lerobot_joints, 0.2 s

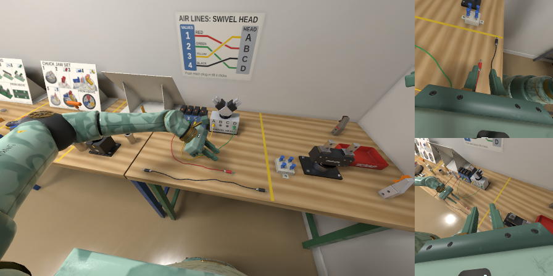R joints 154 84 -114 114 -88 82 -29, 430 -332 1336, 59 49 -64, 64 -76 0, 26. L joints 82 37 -98 94 -72 48 -71, 464 27 1002, -6 -74 -67, -100 7 0, 26. Torso joints 396. Base. Camera 126 10 1435, 70 10 -71, 14 -99 0
{"right_j1.pos": 153.5, "right_j2.pos": 83.8, "right_j3.pos": -114.0, "right_j4.pos": 113.9, "right_j5.pos": -87.6, "right_j6.pos": 82.0, "right_j7.pos": -29.0, "right_grip.pos": 24, "left_j1.pos": 82.5, "left_j2.pos": 36.9, "left_j3.pos": -97.8, "left_j4.pos": 93.8, "left_j5.pos": -72.3, "left_j6.pos": 48.0, "left_j7.pos": -71.0, "left_grip.pos": 23, "t1.pos": 396.1, "forward.pos": 0.0, "left.pos": 0.0, "turn_left.pos": 0.0}

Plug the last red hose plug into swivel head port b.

{"right_j1.pos": 153.6, "right_j2.pos": 83.8, "right_j3.pos": -113.9, "right_j4.pos": 114.0, "right_j5.pos": -87.7, "right_j6.pos": 82.1, "right_j7.pos": -28.9, "right_grip.pos": 24, "left_j1.pos": 82.5, "left_j2.pos": 37.0, "left_j3.pos": -97.8, "left_j4.pos": 93.9, "left_j5.pos": -72.3, "left_j6.pos": 48.0, "left_j7.pos": -71.0, "left_grip.pos": 23, "t1.pos": 396.1, "forward.pos": -4.0, "left.pos": -11.5, "turn_left.pos": 0.1}
